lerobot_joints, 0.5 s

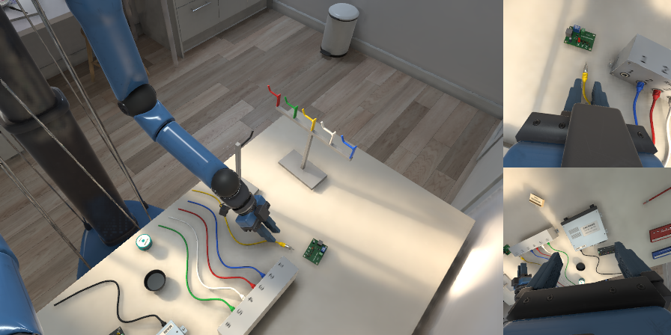R joints -8 40 77 3 -113 -164, 649 -121 1140, 7 5 -100, -11 -99 -6, 94. L joints 12 0 74 -13 -33 19, 539 344 855, 62 26 -74, 39 -92 0, 22. Torso joints 845. Base. Camera 793 24 1733, -44 40 -81, 65 76 2
{"right_j1.pos": -8.5, "right_j2.pos": 39.6, "right_j3.pos": 77.1, "right_j4.pos": 2.6, "right_j5.pos": -112.5, "right_j6.pos": -164.1, "right_grip.pos": 100, "left_j1.pos": 12.4, "left_j2.pos": -0.5, "left_j3.pos": 74.1, "left_j4.pos": -13.2, "left_j5.pos": -32.5, "left_j6.pos": 19.1, "left_grip.pos": 23, "t1.pos": 845.0, "forward.pos": 0.0, "left.pos": 0.0, "turn_left.pos": 0.0}

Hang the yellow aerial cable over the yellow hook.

{"right_j1.pos": -8.5, "right_j2.pos": 39.7, "right_j3.pos": 76.9, "right_j4.pos": 2.6, "right_j5.pos": -112.4, "right_j6.pos": -164.1, "right_grip.pos": 100, "left_j1.pos": 13.4, "left_j2.pos": -18.1, "left_j3.pos": 91.4, "left_j4.pos": 7.8, "left_j5.pos": -29.6, "left_j6.pos": -10.5, "left_grip.pos": 23, "t1.pos": 845.0, "forward.pos": -0.1, "left.pos": 0.0, "turn_left.pos": 0.0}
